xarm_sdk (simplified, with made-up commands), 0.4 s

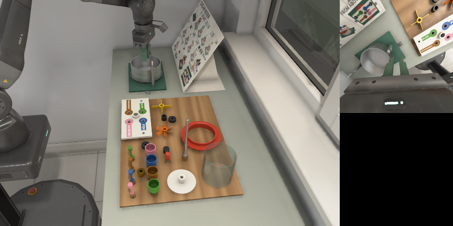R 573 279 171, 0 1 -100, -46 -89 -1, 16. Base. Camera 542 -761 773, 10 74 -66, 99 -12 0
arm.set_servo_cartesian([573.0, 279.4, 171.0, -179.5, 0.0, -27.2])
arm.set_gripper_position(120)
base.move(0.0, 0.0, 0.0)

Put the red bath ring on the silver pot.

arm.set_servo_cartesian([628.1, 194.7, 172.5, -179.9, -0.1, -18.4])
arm.set_gripper_position(197)
base.move(-0.1, 0.0, 0.0)
